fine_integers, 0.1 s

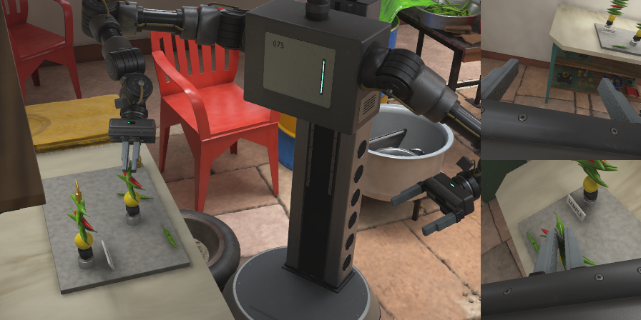R 601 -181 178, 66 46 -59, 58 -82 0, 11. L 397 458 195, 80 -52 -30, -55 -83 -5, 110. Camera 1588 829 1040, -70 -49 -52, -58 81 2
60140,-18138,17794,-24637,-7852,-12442,1142,39675,45819,19537,22000,-7035,16408,11000

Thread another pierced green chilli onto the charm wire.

60098,-18151,17081,-24619,-7849,-12464,2442,39660,45842,19529,21996,-7036,16415,11000
